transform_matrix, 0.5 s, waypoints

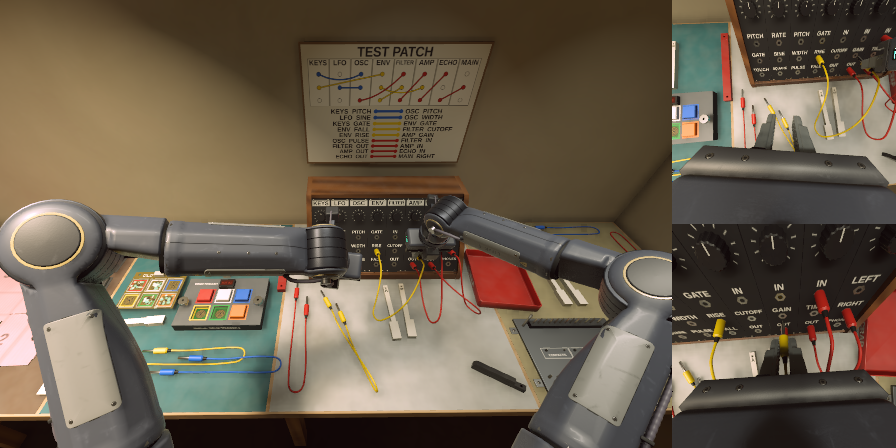R 616 -230 130, 38 0 -93, 1 -100 0, 12. L 486 -3 216, 52 -9 -85, -16 -99 0, 24. Base. Head 0 42. Camera 57 -1 746, 74 0 -67, 0 -100 0
right matrix: 0.926 0.010 0.377 0.616 0.011 -1.000 0.002 -0.230 0.377 0.002 -0.926 0.130; gripper: 0.012
left matrix: 0.838 -0.161 0.521 0.486 -0.135 -0.987 -0.088 -0.003 0.529 0.003 -0.849 0.216; gripper: 0.024
base: 0.000 0.000 0.000
head: -0.002 0.733

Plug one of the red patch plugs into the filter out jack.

right matrix: 0.926 0.010 0.377 0.632 0.011 -1.000 0.001 -0.230 0.377 0.003 -0.926 0.120; gripper: 0.000
left matrix: 0.841 -0.154 0.518 0.486 -0.129 -0.988 -0.084 -0.004 0.525 0.004 -0.851 0.217
head: -0.004 0.733
